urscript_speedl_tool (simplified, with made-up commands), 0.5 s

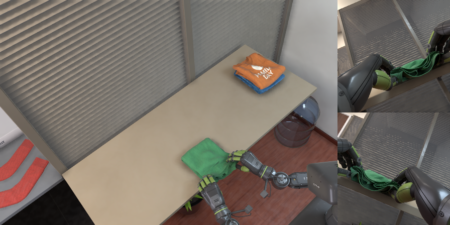R 131 1267 662, -77 52 38, -35 -83 43, 3, tips 16 40 123, 21 58 126, 4 57 125, -12 53 122, -27 54 109. L 28 1266 584, -26 45 85, 30 88 -38, 2, tips 16 -40 123, 21 -58 126, 4 -56 125, -13 -52 122, -28 -53 110. Base. Camera 1290, -9 79 60, 99 12 0

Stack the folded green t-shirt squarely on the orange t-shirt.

right: speedl(in_tool([-0.001, 0.009, -0.001, 0.00, 0.00, 0.00]), a=5)
right: rq_move(255)
right: set_thumb([0.000, 0.003, -0.001])
right: set_index([0.000, 0.000, 0.000])
right: set_middle([0.000, -0.003, -0.001])
right: set_ring([0.000, 0.000, 0.000])
right: set_little([0.000, 0.000, 0.000])
left: speedl(in_tool([-0.001, -0.009, 0.000, -0.02, 0.00, 0.00]), a=5)
left: rq_move(255)
left: set_thumb([0.000, 0.000, 0.000])
left: set_index([0.000, 0.000, 0.000])
left: set_middle([0.000, 0.003, -0.001])
left: set_ring([0.000, 0.002, 0.000])
left: set_little([0.000, 0.000, 0.000])
set_base([0.000, 0.000, 0.000])
